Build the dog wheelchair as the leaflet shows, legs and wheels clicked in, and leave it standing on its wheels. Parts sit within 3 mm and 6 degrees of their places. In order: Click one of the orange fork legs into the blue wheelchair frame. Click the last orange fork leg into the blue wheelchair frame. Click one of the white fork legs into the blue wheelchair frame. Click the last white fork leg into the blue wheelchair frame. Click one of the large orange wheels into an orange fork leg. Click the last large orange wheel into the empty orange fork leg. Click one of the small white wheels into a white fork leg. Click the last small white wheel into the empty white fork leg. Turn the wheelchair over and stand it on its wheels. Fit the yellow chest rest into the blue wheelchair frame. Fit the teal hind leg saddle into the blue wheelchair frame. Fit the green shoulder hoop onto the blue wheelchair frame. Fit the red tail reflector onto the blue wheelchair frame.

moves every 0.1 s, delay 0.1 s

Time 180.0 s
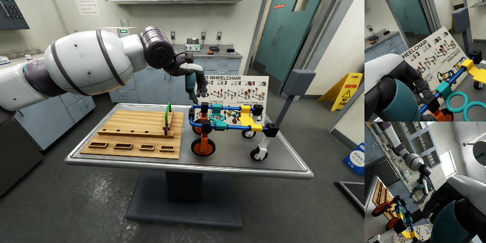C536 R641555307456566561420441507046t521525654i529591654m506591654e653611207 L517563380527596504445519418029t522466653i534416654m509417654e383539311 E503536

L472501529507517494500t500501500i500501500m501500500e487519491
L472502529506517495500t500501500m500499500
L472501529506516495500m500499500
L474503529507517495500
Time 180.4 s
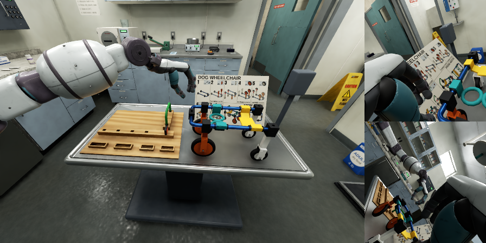C536 R641554307456566561420441507046t521525654i529591654m506591654e653611207 L505563392535593505428530437028t522466653i534417654m509417654e378547308 E503536

L473508529507517495500
L473514529507517496500
L473520529507517496500e519523509
L473526529506517496500e524520511
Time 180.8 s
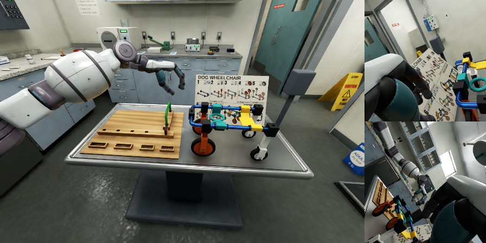C536 R641554307456566561420441507046t521525654i529591654m506591654e653611207 L494566404543590504418541460030t521467653i534417655m509417654e382559309 E503536

L473531530506517496500e530518513
L474535529506517497500e537513517
L476535527506516497500e541505520
L479531524506514497500
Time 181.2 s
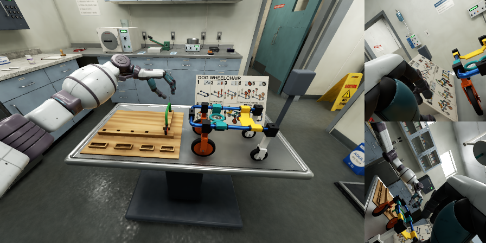C536 R641555307456566561420441507046t521525654i529591654m506591654e653611207 L482579417550587500414549486030t521467653i534417655m509417654e394567315 E503536

L483525520505511498500
L488518514504508500500
L494509507
L499501502500502502500
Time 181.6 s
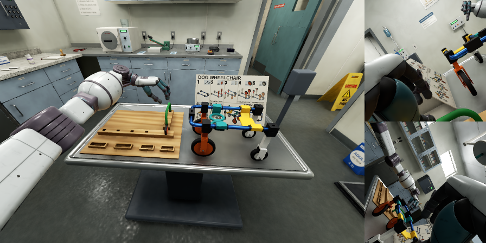C536 R641554307456566561420441507046t521525654i529591654m506591654e653611207 L474590425555584498416555504030t521467653i534417655m509417654e412565323 E503536

L500499500500501502500
hold
L501503500
L504510499
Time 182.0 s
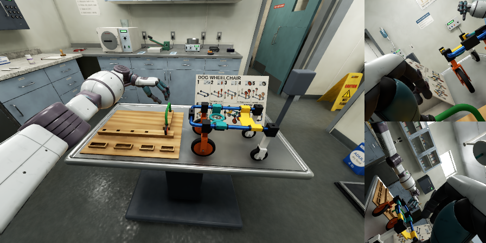C536 R641554307456566561420441507046t521525654i529591654m506591654e653611207 L474590426553585497416553506030t521467653i534417655m509417654e415563324 E503536

L507517499
L509521499499500500500
L510521499t500499500i500502500m500502500
L510518500t500495500i500506500m500506500
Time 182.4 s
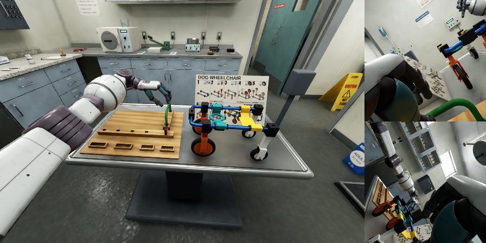C536 R641554307456566561420441507046t521525654i529591654m506591654e653611207 L477597425553585497415553506030t521467653i534417655m509417654e416566324 E503536

L508513500t500492500i500509500m500509500
L505507499t500490500i500505500m500505500
Lt500495500i500505500m500505500
Lt500497500i500504500m500504500
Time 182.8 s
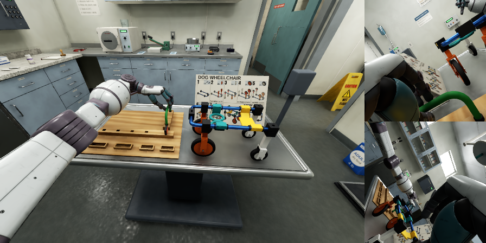C536 R641554307456566561420441507046t521525654i529591654m506591654e653611207 L480603425553585496415553506015t522460653i534424655m509424654e418569324 E503536

Lt500500501i500505500m500505500
Lt500501500i500501500m500501500
Lt500495499i499502499m500501499
Lt501490497i499503499m500503498
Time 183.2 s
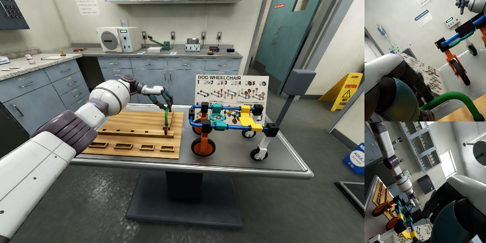C536 R641554307456566561420441507046t521525654i529591654m506591654e653611207 L480602425553585496415553506012t521459653i534427655m509427655e418569324 E503536

L500497500t501487496i499505498m500504497
L500487500t501489497
L501477500t501489497i499506498m499506498e493489500
L504471498e490488499
L510469494
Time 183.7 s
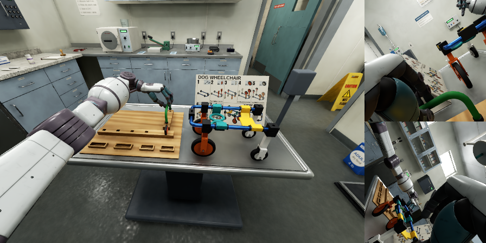C536 R641554307456566561420441507046t521525654i529591654m506591654e653611207 L480597425553585496415553505009t521457653i534427654m509427654e417567324 E503536

L519464490
L526460487500500500500
L529457485
L529457485e493488500
